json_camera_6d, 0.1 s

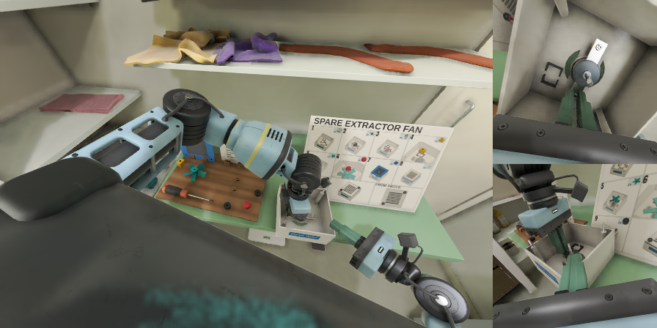R 256 177 473, -58 -41 71, 80 -44 40, 0. L 148 159 559, 0 67 74, 3 74 -67, 8. Base. Camera 1419, 0 -67 -74
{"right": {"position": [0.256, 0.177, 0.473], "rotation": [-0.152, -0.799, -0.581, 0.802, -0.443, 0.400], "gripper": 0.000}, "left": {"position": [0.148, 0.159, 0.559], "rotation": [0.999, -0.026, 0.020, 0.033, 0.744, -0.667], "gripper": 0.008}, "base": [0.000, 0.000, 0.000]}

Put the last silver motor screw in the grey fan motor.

{"right": {"position": [0.257, 0.178, 0.474], "rotation": [-0.155, -0.803, -0.576, 0.803, -0.442, 0.400], "gripper": 0.000}, "left": {"position": [0.148, 0.159, 0.560], "rotation": [0.999, -0.029, 0.023, 0.037, 0.744, -0.667], "gripper": 0.023}, "base": [0.000, 0.000, 0.000]}
